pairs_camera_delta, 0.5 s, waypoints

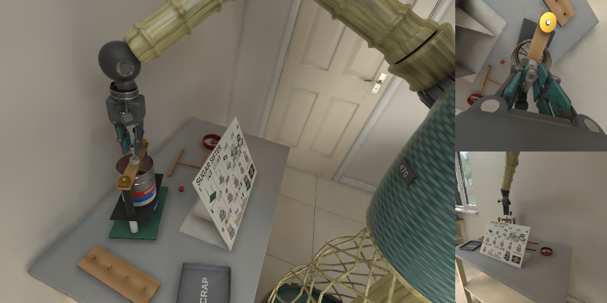R -273 -20 642, -14 78 61, -99 -6 -15, 20. Base. Camera 720, 14 -78 -61

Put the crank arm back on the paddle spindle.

position x=-1 y=+8 z=+7 grip=-20 | base forward=+0 left=+0 turn_left=+0.0
